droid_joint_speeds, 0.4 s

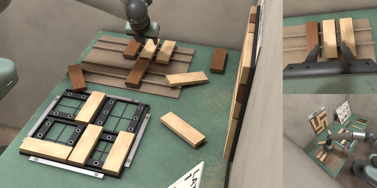R joints -14 43 6 72 -143 -58 -90, 641 321 89, 0 59 -80, 100 -1 0, 57. Torso joints 405. Camera 954 -769 765, -23 74 -64, 96 29 -1

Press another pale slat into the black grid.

[-0.03, 0.04, 0.00, -0.02, 0.00, 0.03, 0.01, 0.48, 0.000]
